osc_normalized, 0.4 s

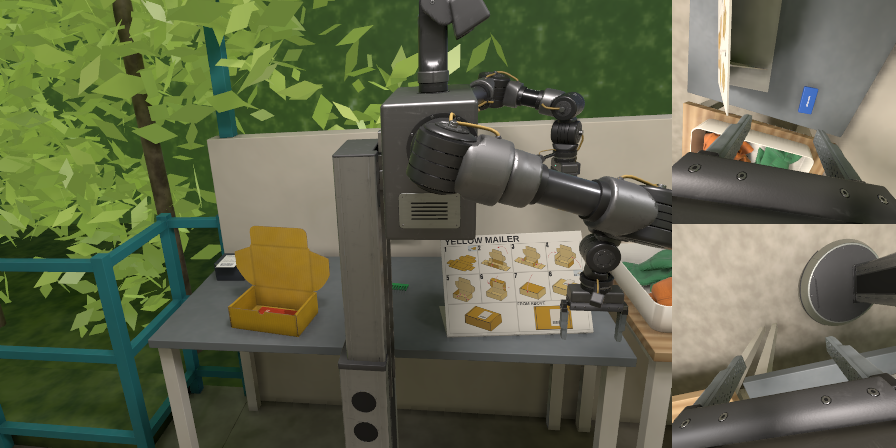R 414 13 940, -1 0 -100, -100 -1 1, 108. L 438 532 1119, 0 0 -100, -10 99 0, 84. Base. Camera 84 -1135 1624, -21 92 -33, 98 20 -8

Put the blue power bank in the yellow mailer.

[0.000, 0.000, 0.000, 0.000, 0.000, 0.000, -0.97, 0.002, 0.002, -0.001, 0.000, 0.000, 0.000, -0.52, 0.128, 0.000, -0.008]
